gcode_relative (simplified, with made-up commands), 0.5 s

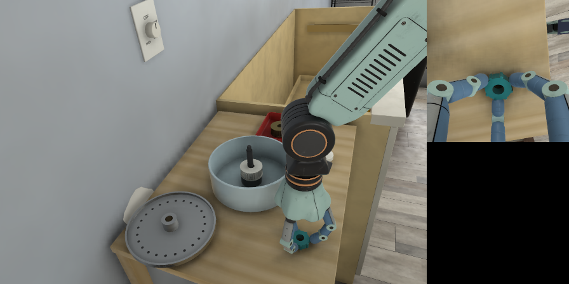R 308 117 857, 0 0 -100, -79 61 0, 33, tips 0 -23 146, 22 13 146, -22 13 146. Base. Camera 186 500 1373, 51 -65 -57, -83 -54 -13

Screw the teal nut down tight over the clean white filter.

G91 G1 X14.1 Y-10.1 Z45.6 A0.0 B0.0 C2.5 S17.4
M100 (thumb) 0.0 2.2 -1.4
M100 (index) -1.5 -1.3 -1.3
M100 (middle) 1.5 -1.4 -1.2
